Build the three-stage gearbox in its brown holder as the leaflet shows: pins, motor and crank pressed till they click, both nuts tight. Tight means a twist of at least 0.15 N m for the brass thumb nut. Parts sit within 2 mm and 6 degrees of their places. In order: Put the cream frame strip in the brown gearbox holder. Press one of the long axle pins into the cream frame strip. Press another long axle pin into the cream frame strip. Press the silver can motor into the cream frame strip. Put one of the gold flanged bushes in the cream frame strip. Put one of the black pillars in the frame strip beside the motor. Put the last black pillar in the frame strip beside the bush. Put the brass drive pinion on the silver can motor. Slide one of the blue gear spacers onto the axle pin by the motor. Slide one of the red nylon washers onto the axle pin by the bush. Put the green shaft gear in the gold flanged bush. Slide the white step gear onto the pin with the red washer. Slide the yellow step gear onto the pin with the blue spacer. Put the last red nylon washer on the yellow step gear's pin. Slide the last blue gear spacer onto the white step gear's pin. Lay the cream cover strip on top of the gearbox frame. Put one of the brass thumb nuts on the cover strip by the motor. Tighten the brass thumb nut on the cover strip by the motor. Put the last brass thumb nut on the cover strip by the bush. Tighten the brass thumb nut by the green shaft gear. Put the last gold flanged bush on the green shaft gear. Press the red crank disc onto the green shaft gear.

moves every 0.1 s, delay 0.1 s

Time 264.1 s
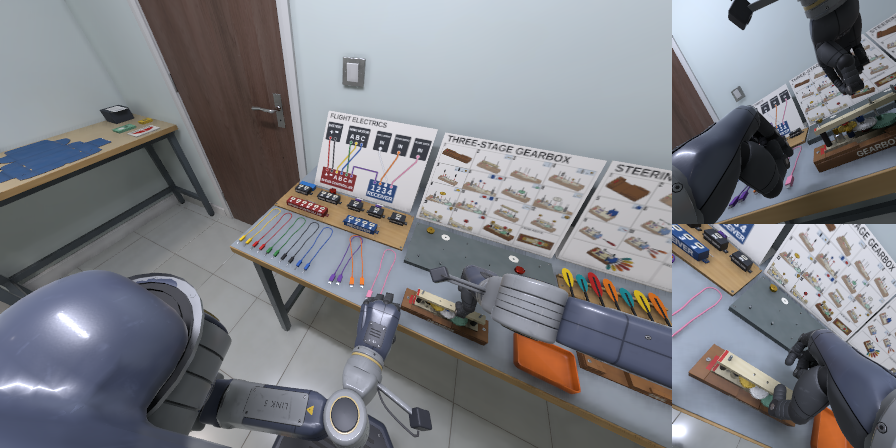C546 R573624310499600502543498590017t517524607i517570608m507543574r490540566l479539560e624556240 L534629307539565566481575437000t521456580i518452625m506457574r490460566l478462560e432635266

R526493503500499500500
R526493503500499499500e504490479
R522493503500499499500
R515495503500499500500
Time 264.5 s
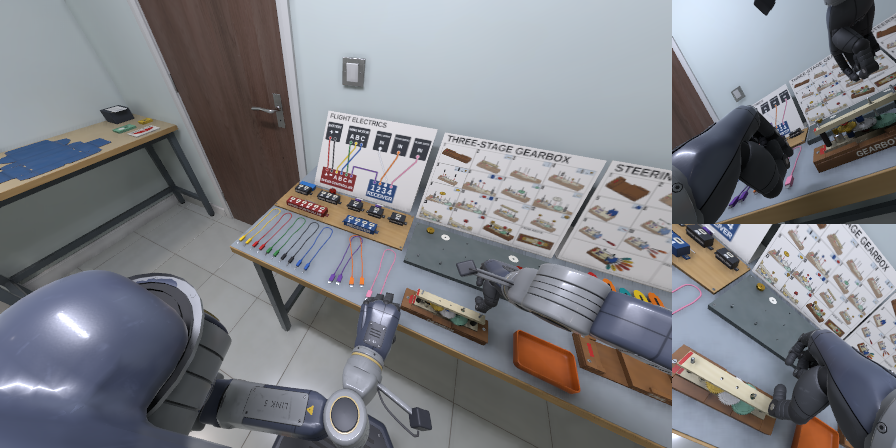C546 R583621312500600502542498591017t517524607i517570608m507543574r490540566l479539560e626552231 L534629307539565566481575437000t521456580i518452625m506457574r490460566l478462560e432635266

hold
hold
hold
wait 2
R499500499
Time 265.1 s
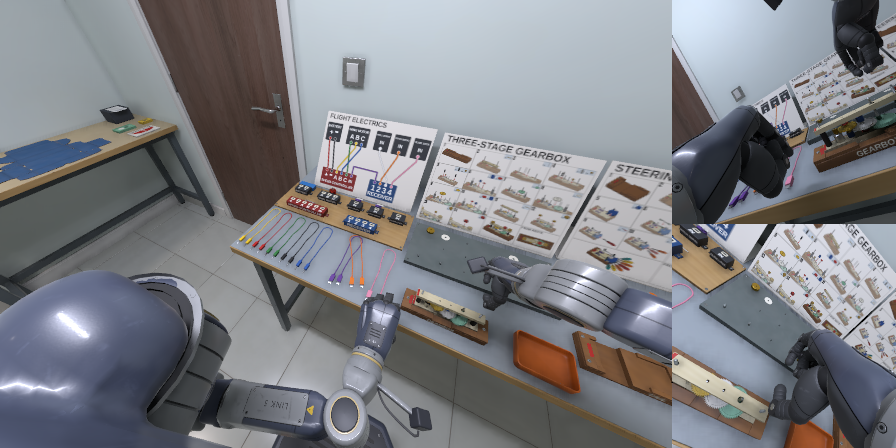C546 R585621312499600502542498591017t517524607i517570608m507543574r490540566l479539560e626552230 L534629307539565566481575437000t521456580i518452625m506457574r490460566l478462560e432635266

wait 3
Rt500499501i500501502m500500501
Rt500494509i499508511m499501512
Rt502481516i501522517m498511532
Rt499470516i504529514m499539547
Rt498470508i506524506m500559538
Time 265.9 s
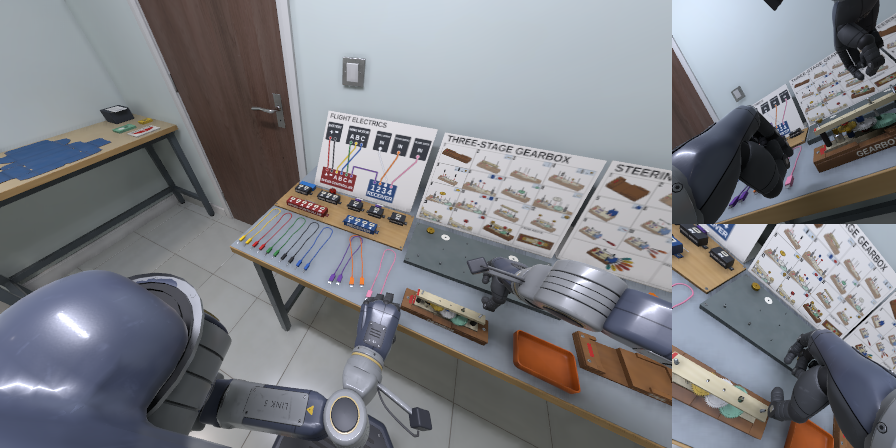C546 R585621312499600502542498591038t518513619i517585623m505547596r490540566l479539560e626553229 L534629307539565566481575437000t521456580i518452625m506457574r490460566l478462560e432635266

Rt498482501i506512500m501546519
Rt498492498i504506499m502530503
Ri502503499m501512500
hold
